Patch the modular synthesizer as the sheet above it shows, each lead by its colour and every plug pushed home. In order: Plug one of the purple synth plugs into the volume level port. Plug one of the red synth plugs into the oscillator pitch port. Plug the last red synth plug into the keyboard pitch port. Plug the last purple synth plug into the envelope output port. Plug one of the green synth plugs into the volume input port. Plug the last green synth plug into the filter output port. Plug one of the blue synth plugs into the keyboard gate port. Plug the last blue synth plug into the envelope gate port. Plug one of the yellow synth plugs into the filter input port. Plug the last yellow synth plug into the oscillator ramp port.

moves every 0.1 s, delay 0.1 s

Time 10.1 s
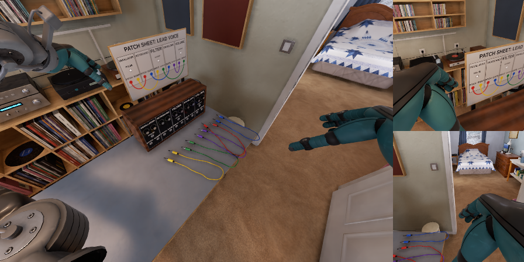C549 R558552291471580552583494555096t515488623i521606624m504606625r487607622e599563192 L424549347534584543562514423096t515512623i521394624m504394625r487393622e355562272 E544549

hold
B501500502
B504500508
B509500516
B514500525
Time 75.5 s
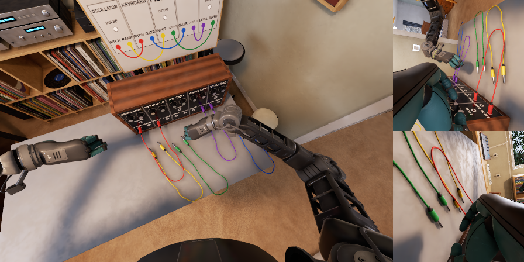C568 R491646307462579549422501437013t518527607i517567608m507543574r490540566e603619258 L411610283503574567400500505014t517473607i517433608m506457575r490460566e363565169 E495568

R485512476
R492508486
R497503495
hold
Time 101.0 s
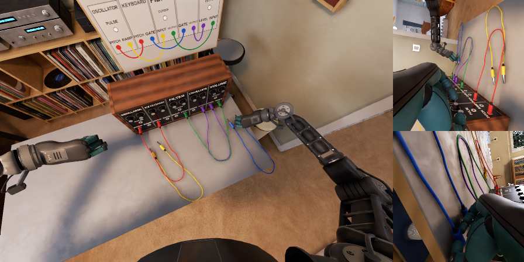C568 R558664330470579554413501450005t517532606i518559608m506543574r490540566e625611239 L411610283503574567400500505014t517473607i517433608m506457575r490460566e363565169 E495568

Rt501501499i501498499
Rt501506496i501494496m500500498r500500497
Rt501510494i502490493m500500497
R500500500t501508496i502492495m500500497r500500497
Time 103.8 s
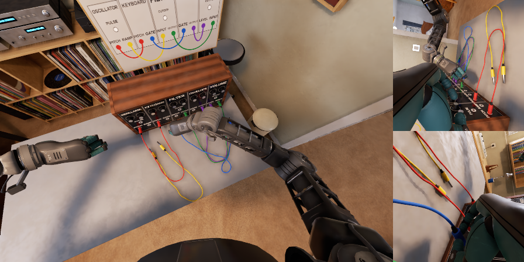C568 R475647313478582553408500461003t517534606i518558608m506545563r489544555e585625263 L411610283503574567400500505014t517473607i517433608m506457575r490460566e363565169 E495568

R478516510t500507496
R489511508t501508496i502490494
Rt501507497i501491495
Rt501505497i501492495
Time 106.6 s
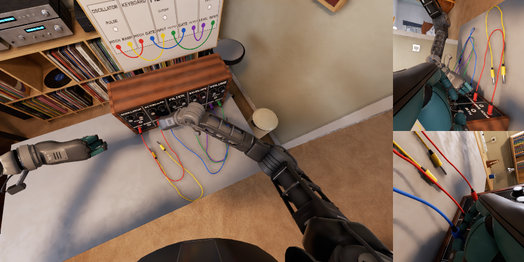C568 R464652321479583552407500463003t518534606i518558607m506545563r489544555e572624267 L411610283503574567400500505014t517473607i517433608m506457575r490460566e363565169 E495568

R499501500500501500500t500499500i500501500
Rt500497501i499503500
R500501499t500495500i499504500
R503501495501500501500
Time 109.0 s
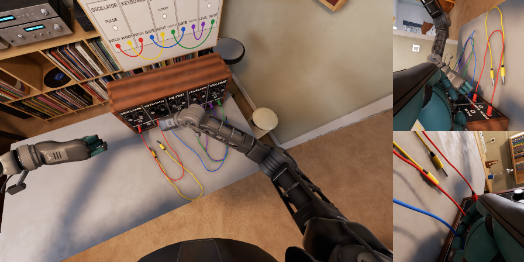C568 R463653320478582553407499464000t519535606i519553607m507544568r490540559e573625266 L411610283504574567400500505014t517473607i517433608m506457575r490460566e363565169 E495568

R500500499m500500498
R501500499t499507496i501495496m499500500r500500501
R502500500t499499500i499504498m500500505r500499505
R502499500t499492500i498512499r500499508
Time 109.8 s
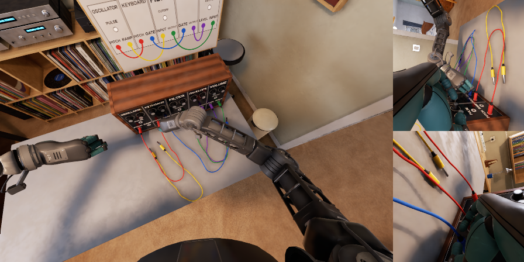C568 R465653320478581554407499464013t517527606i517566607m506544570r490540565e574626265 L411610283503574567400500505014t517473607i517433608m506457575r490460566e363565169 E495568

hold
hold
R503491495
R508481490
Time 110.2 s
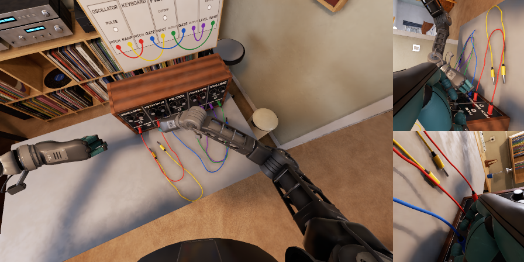C568 R465653319479581554407499464014t517527606i517568608m507544574r490540566e574626265 L411610283503574567400500505014t517473607i517433608m506457575r490460566e363565169 E495568

R522481492501503500500e522496499
R537489498501506500500
R548496503501507500500
R552498505501507500500
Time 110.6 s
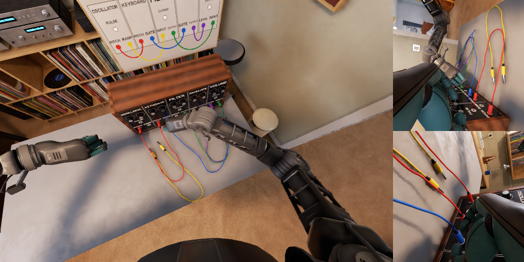C568 R476646317481580557405499469014t517527606i517568608m507544574r490540566e583625263 L411610283504574567400500505014t517473607i517433608m506457575r490460566e363565169 E495568

R553499506501508500500
R554499506501508500500
R554499506501508500500e541487480
R554499506501508499500e540484480
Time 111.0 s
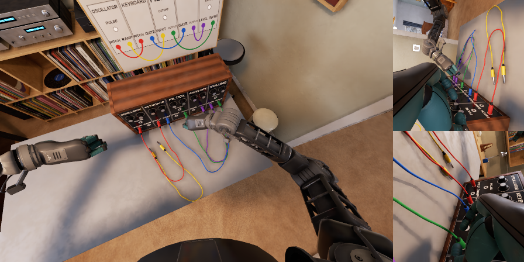C568 R499645319488579560402500480014t517527606i517568608m507544574r490540566e601623255 L411610283504574567400500505014t517473607i517433608m506457575r490460566e363565169 E495568

R553499506501509500500e538482478
R553500506500509500500
R554501506501508500500
R553503506501507500500
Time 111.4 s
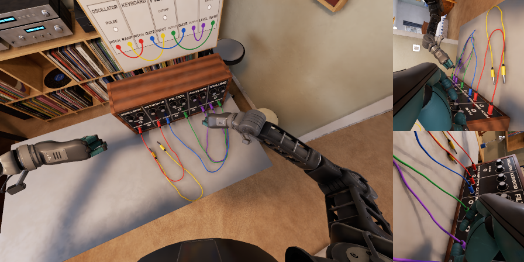C568 R522645322496579562400500492014t517527606i517568608m507544574r490540566e617616246 L411610283504574567400500505014t517473607i517433608m506457575r490460566e363565169 E495568

R547508504501505500500
R538513503
R522511502
R509505501
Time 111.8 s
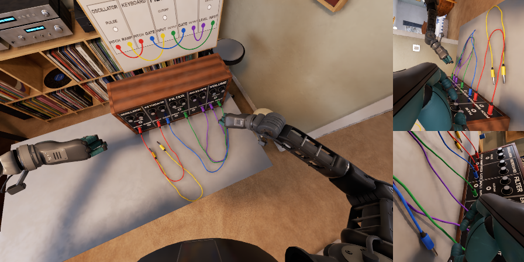C568 R540648323499578563400500498014t517527606i517568608m507544574r490540566e629607236 L411610283504574567400500505014t517473607i517433608m506457575r490460566e363565169 E495568

hold
hold
R503503503499504499500t500502500i500498500e500499502
R506508505499506500500t500503499i500497499
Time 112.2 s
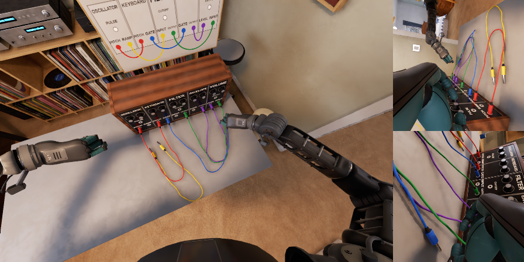C568 R541649323499578563400500498014t517527606i517568608m507544574r490540566e630606235 L411610283503574567400500505014t517473607i517433608m506457575r490460566e363565169 E495568

R506515504500504500500t500501500i500499500
R502522501t501504499i501496499m500500499r500500499
R500523500t500499500i500500501m500500501r499500500
R499520500t500501500i500499500m499500500
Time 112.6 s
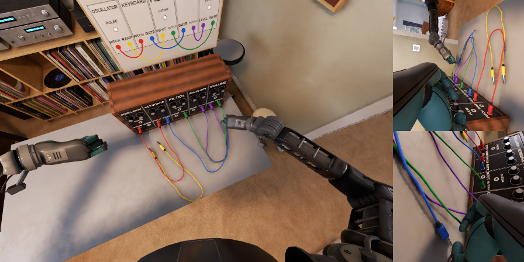C568 R543656325503578562400501503009t518530606i518564607m507544573r490540566e629607234 L411610283503574567400500505014t517473607i517433608m506457575r490460566e363565169 E495568

R496514500t500499500
R492509500t500499500i500501500
R492509501m500500501r501500500
R496511500t500504501i500496501
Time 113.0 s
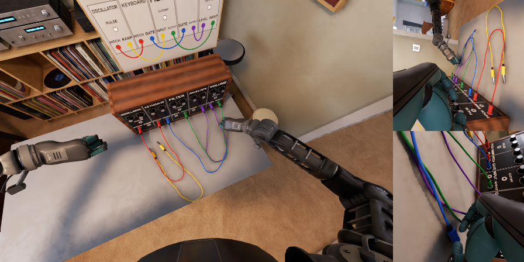C568 R541662325503578562400500503011t518529606i518565607m506544574r489540566e627611234 L411610283503574567400500505014t517473607i517433608m506457575r490460566e363565169 E495568

R498509499i500495500
R500505499i501495500
Rt500502500i501494500
Rt500502500
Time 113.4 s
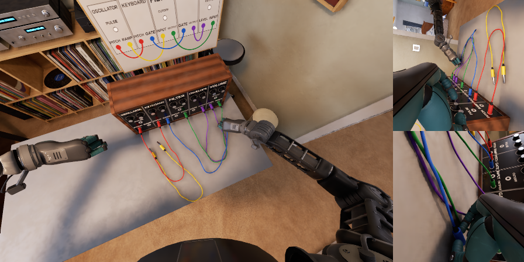C568 R540664325502578563400500504005t517533607i518561608m506543574r490540566e626613234 L411610283503574567400500505014t517473607i517433608m506457575r490460566e363565169 E495568

Rt500500499i500499500
Rt501503497i501495497m500500499r500500499
Rt501508496i502490495m500500497r500500497
Rt501511495i502488494
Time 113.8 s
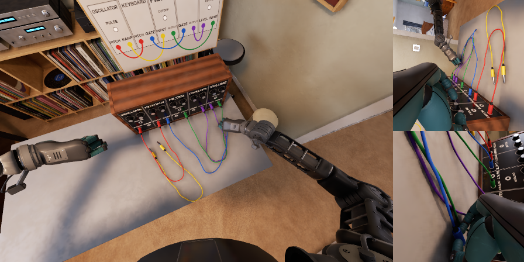C568 R540664325502578563400500504003t518534606i518559608m506543574r490540565e626613234 L411610283503574567400500505014t517473607i517433608m506457575r490460566e363565169 E495568

Ri502488494m500500497r500500497
Rt501512495m500500497r500500497
Rt501512494m500500497
Rm500500497r500500497
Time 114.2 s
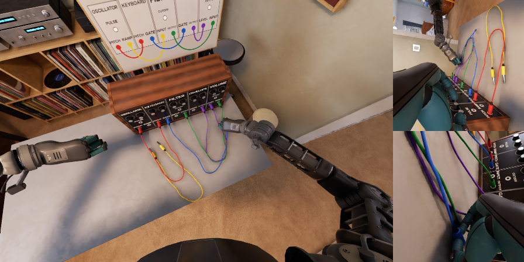C568 R540664325502578563400500504002t518534606i518558608m506544570r490540561e626613234 L411610283503574567400500505014t517473607i517433608m506457575r490460566e363565169 E495568

R501500499
R504494499i503488493m500500497r500501497
R507485500
R506473500500498500500t501508496i501491495m500500497
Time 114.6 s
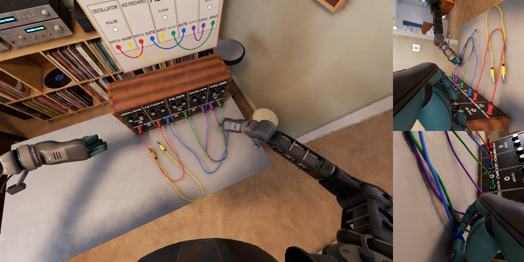C568 R542662325503578562400500504002t518534606i522558608m506544566r490541558e626612234 L411610283503574567400500505014t517473607i517433608m506457575r490460566e363565169 E495568

R501466500500496500500t500504498i496494497r499501499e509481507
R495462501500494500500t501504499m500501498
R488464500499493500500t501505498r500501499
R472475499499490500500r500501499
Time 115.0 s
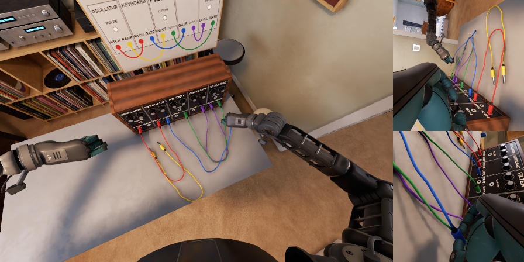C568 R541648325499578562400501497003t517534607i518558609m506544563r490542556e630606236 L411610283504574567400500505014t517473607i517433608m506457575r490460566e363565169 E495568

R458488499498487499500
R450496499498486499500
R450499499498486500500
R451502499498487500500
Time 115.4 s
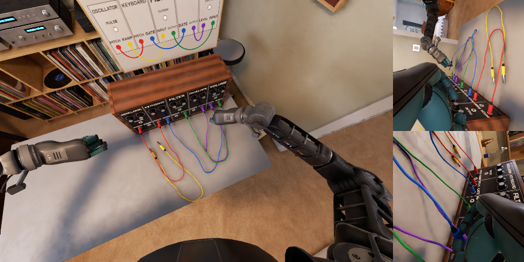C568 R523643324488580559402501479003t517534607i518558609m506545563r490543556e621611246 L411610283503574567400500505014t517473607i517433608m506457575r490460566e363565169 E495568

R453503500498487500500
R460508503498491500500
R470513506499495499500
R478518508
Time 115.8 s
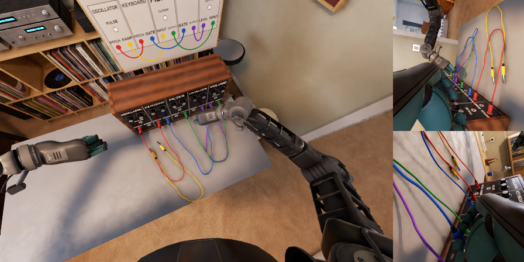C568 R505646325480582554407501464003t517534607i518558609m506545563r490543556e607617257 L411610283503574567400500505014t517473607i517433608m506457575r490460566e363565169 E495568

R484519510
R492513507
hold
hold
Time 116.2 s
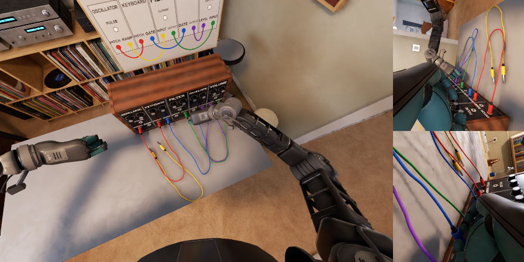C568 R499652328480582554407501463003t517534607i518558609m506545563r490543556e599620260 L411610283503574567400500505014t517473607i517433608m506457575r490460566e363565169 E495568

hold
R499500502498499499500
R499500505495498498500
R499500506
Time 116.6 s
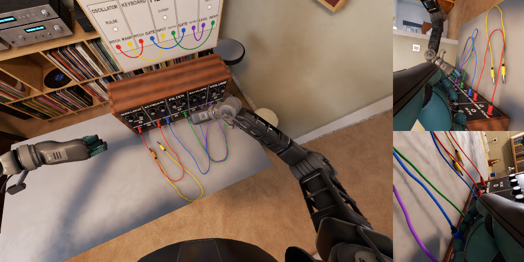C568 R499652329480583552407501463003t517534607i518558609m506545563r490543556e599620260 L411610283503574567400500505014t517473607i517433608m506457575r490460566e363565169 E495568

R499500505
R499500503
R498500504
R498499506
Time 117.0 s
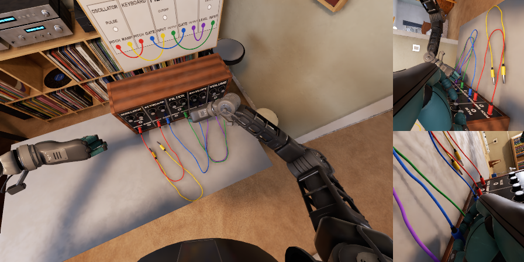C568 R498652331480584550408501462003t517534607i518558609m506545563r490543556e597619262 L411610283503574567400500505014t517473607i517433608m506457575r490460566e363565169 E495568

R498499506
R498499506
R498499506
R499499505
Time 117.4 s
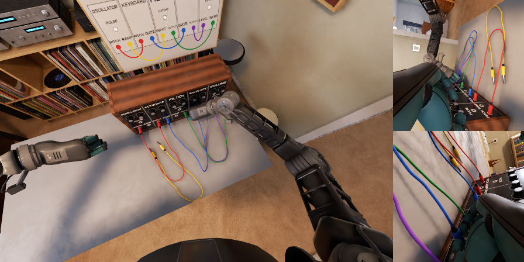C568 R498652333480584550408501462003t518534606i518558609m506545563r490543556e595619264 L411610283503574567400500505014t517473607i517433608m506457575r490460566e363565169 E495568

Rt500507497i501492496
Rt500508496i502491495
Rt500509496i502490495
R499499502500501500500t500507497i501492496
R499500501500502500500t500503499i500497499
R499501500500503501500t500499500i500501500e503499500
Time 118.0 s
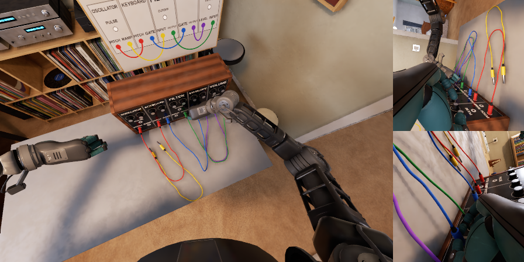C568 R497652334481585550407501462003t518534606i518558609m506545563r490543556e594619264 L411610283503574567400500505014t517473607i517433608m506457575r490460566e363565169 E495568

R500501500t500496501i500503500
R501501499t500494501i499505500
R503501495501500501500t500496500
R505501490503500501500t500498499i500504500m500500501
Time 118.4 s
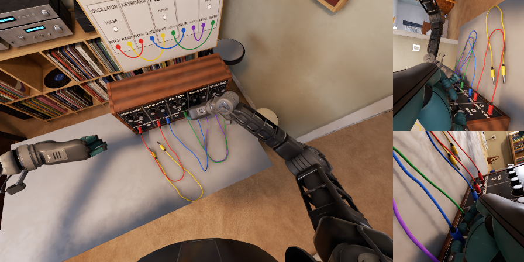C568 R497652333481584550407500464008t518530607i518561609m506545563r490543556e595618264 L411610283504574567400500505014t517473607i517433608m506457575r490460566e363565169 E495568

R506501488504500501500t500500499m500500502r500499502
R504500489504500502500t500505500i501494499m500499511r500497510
R503500492i501494499
R502500494501500501500i501494499r500499507
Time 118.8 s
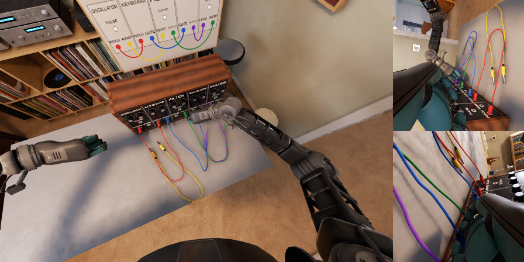C568 R499652329480581555406501465009t518529606i518563608m506544567r490541559e600620260 L411610283504574567400500505014t517473607i517433608m506457575r490460566e363565169 E495568

Rt499502500i500495500
R499500499t500502500i500495500
R498500500t500502500i500495500
R498500501t500503500i501495500
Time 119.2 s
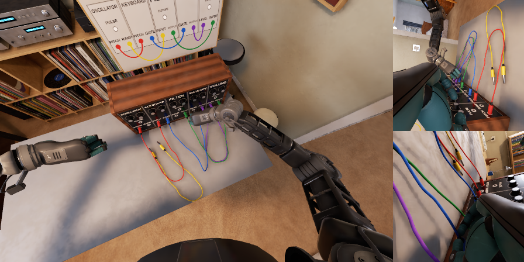C568 R500652328479581555406500465000t517534607i519555608m506543574r490540566e601620259 L411610283504574567400500505014t517473607i517433608m506457575r490460566e363565169 E495568

R498499505t500501500i500499500
R497497510t500503498i501496498r500500499
R495497514t500508496i501492495m500500497r500500497
R495497516t500510494i502489493
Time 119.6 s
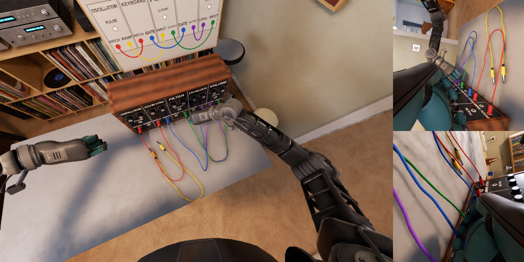C568 R499652329479581555407500464000t518535607i519554609m506544574r490540566e600620260 L411610283503574567400500505014t517473607i517433608m506457575r490460566e363565169 E495568

R495495519501500500500i502490494m500500497r500500497
R495494520m500500497r500500497
R497495515m500500497
R498495512m500500497r500501497
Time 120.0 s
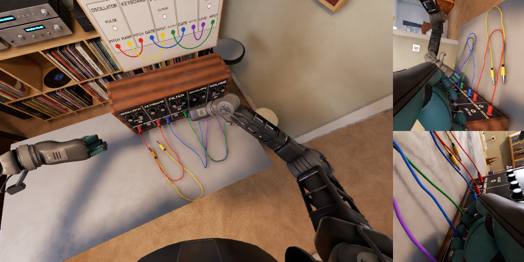C568 R497652333479581554407500464000t520535606i521553608m506544570r490540562e596619263 L411610283503574567400500505014t517473607i517433608m506457575r490460566e363565169 E495568

R499498507
R500500502m500500497r500501497
R500501499
R501502497m500500498r500501498
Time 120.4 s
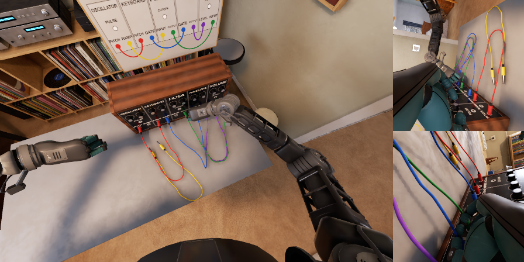C568 R497652333479581555407500464000t520535606i521553608m506544567r490541559e597619262 L411610283504574567400500505014t517473607i517433608m506457575r490460566e363565169 E495568

R501501498t499506497i499495496m500500501r500500501
R502500499t500498500i498505499m500500506r500499505
R502499500t500492502i498513500r500500507
Rt500491502i498514500m500500506r500499506
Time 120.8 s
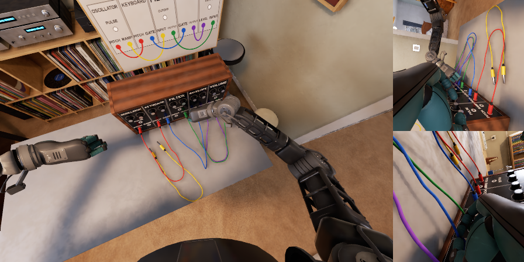C568 R498652332479581555407500464000t518535606i520554608m506543567r490541559e598620261 L411610283503574567400500505014t517473607i517433608m506457575r490460566e363565169 E495568

Rm500500504r500499504
Rt500498499i499503500m500500503
Rt499499499
hold
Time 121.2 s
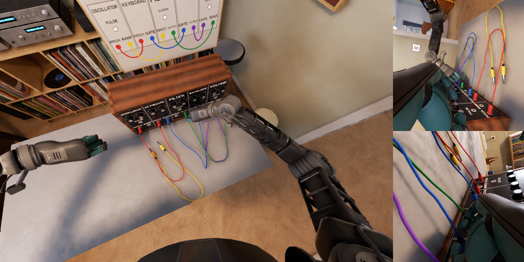C568 R498652332479581555407500464013t517528606i517567608m506543574r490540566e598620261 L411610283503574567400500505014t517473607i517433608m506457575r490460566e363565169 E495568

Rt500498500
Rt500498500
R502495497
R504485491
R497481484500498500500
R484485477500494500500t500501500
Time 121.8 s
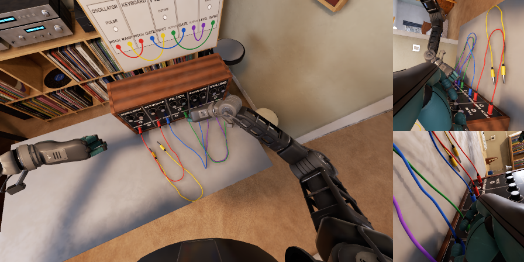C568 R499649331479581556407500465014t517526606i517567608m506543574r490540566e599619261 L411610283504574567400500505014t517473607i517433608m506457575r490460566e363565169 E495568

R472492472501491501500
R466497469501489501500
R463499468501488501500
R462499469501487501500
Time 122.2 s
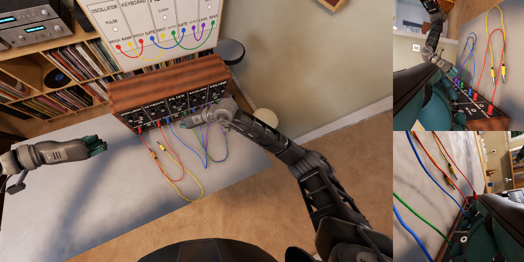C568 R489645319472580554411500454014t517527606i517567608m506543574r490540566e596620262 L411610283503574567400500505014t517473607i517433608m506457575r490460566e363565169 E495568

R462499469500488501500
R463499468500488500500
R463501468501488500500
R463503469501489501500
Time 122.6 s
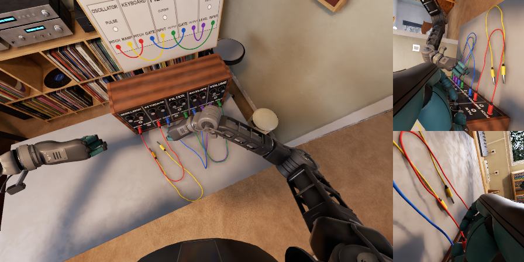C568 R472645306463579548421500439014t517527606i517567608m506543574r490540566e586623265 L411610283503574567400500505014t517473607i517433608m506457575r490460566e363565169 E495568

R467507471500492501500
R473511475500496501500
R483511483
R492506492
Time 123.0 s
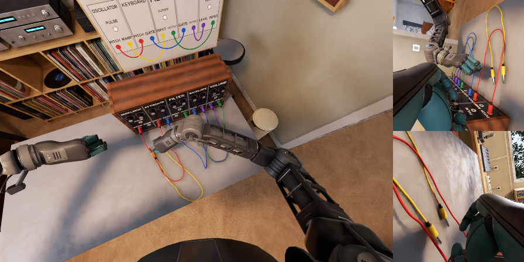C568 R458648294456578544429500430014t517527606i517567608m506543574r490540566e576626265 L411610283503574567400500505014t517473607i517433608m506457575r490460566e363565169 E495568

hold
hold
R501500500
hold
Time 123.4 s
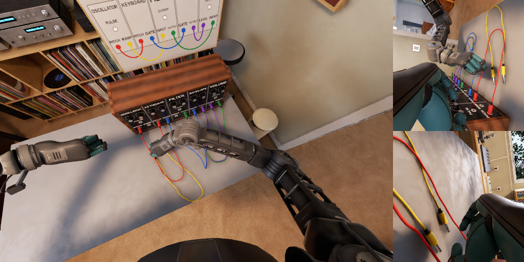C568 R456649292456578544429500430014t517527606i517567608m506543574r490540566e575627264 L411610283503574567400500505014t517473607i517433608m506457575r490460566e363565169 E495568

R500502500
R499513501
R497524502e499503497
R497529502500501499500
R497527503
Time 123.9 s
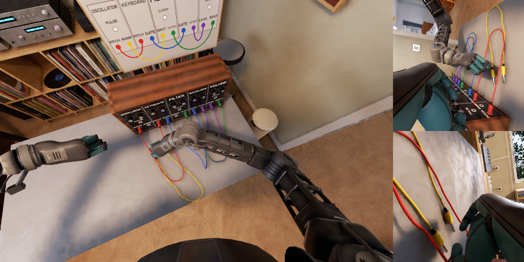C568 R455654292456578544429500430014t517527606i517567608m506543574r490540566e575627263 L411610283503574567400500505014t517473607i517433608m506457575r490460566e363565169 E495568

R498522501
R499515500t500504500i500495500
R500509500
Rt501504500i501495500
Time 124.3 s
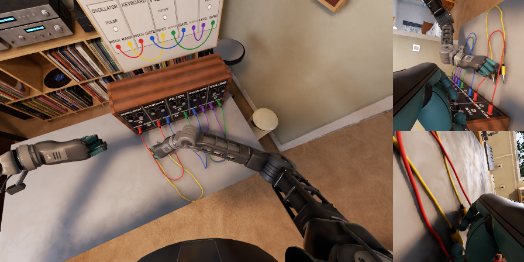C568 R455664293457579545428500431012t517528606i517566608m506543574r490540566e574629261 L411610283503574567400500505014t517473607i517433608m506457575r490460566e363565169 E495568

R500502500i501495500
Rt501502500i500495500
Rt501502500i500495500
Rt501503500i501495500
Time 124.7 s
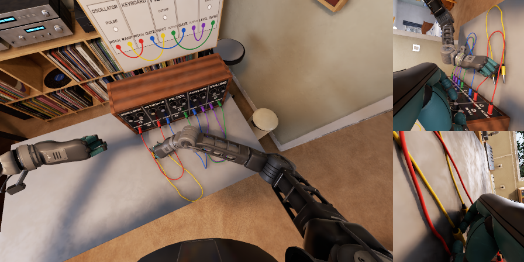C568 R454664293457578545428500431005t517532606i518560608m506543574r490540566e574630261 L411610283503574567400500505014t517473607i517433608m506457575r490460566e363565169 E495568

Rt501499500i500499500
Rt501504498i501496498m500500499r500500499
Rt501509495i501491495m500500497r500500497
R501501500t501513494i502489494
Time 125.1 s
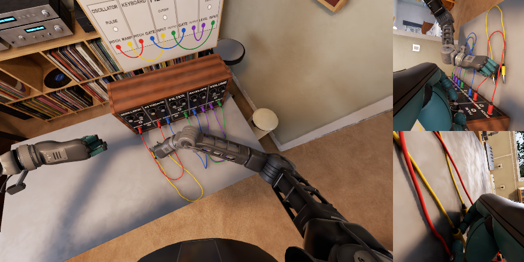C568 R454664293457579545428500431004t517532606i518558607m506543574r490540566e574630261 L411610283503574567400500505014t517473607i517433608m506457575r490460566e363565169 E495568

R501501500m500500497r500500497
Rm500500497r500500497
R501500500t502512494m500500497
R501492500m500500497r500501497
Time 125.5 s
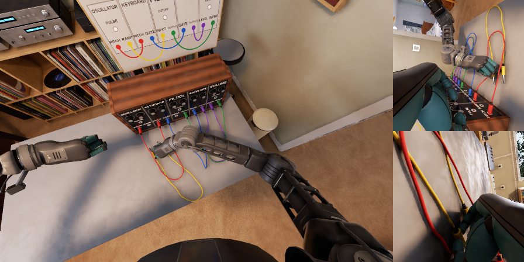C568 R454664293457579545428500431003t517533606i518558608m506544570r490540562e574630261 L411610283503574567400500505014t517473607i517433608m506457575r490460566e363565169 E495568

R501482500500501500500
R500470500500503500500t501508496i502491496m500500497r500501497
R501463501500505500500t500505498i501494498m500500497
R504462504500507500500m500500497r500501498
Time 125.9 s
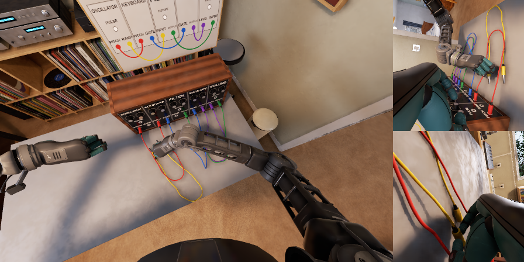C568 R455657293458579545427500432003t518533606i518558608m507544567r490541558e574628262 L411610283504574567400500505014t517473607i517433608m506457575r490460566e363565169 E495568

R511466511499509500500i501494497m500501498
R521478521498512499500m500501498r500501499
R530491531498515499500
R534499535498516498500
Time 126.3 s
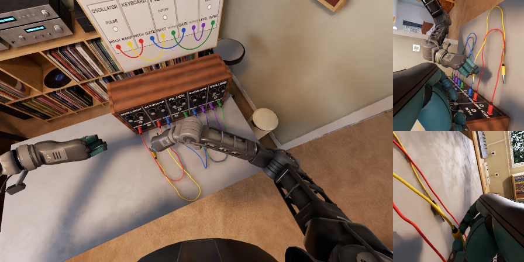C568 R460644298465579550418500442003t518533607i519558608m507545563r490542556e577626265 L411610283504574567400500505014t517473607i517433608m506457575r490460566e363565169 E495568

R534503535498515498500
R526508531499511499500e515496498
R517514527499507500500e509497499
R510518523
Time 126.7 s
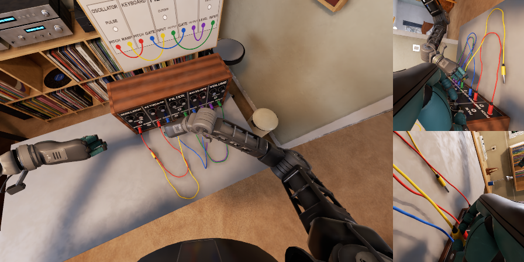C568 R474645312477581553408500460003t518533607i519558608m507545563r490543556e584625263 L411610283504574567400500505014t517473607i517433608m506457575r490460566e363565169 E495568

R505519519
R502512511501500499500
hold
hold
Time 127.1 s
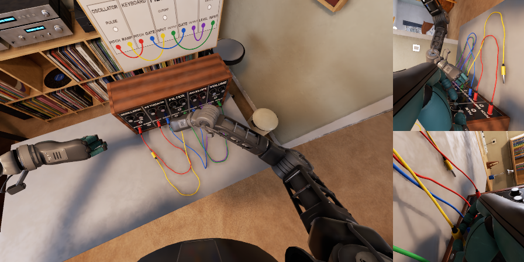C568 R477652320479582554407500463003t518533607i519558608m507545563r490543556e585624263 L411610283503574567400500505014t517473607i517433608m506457575r490460566e363565169 E495568

hold
R499501502501500501500
R499502505502499501500
R498502506
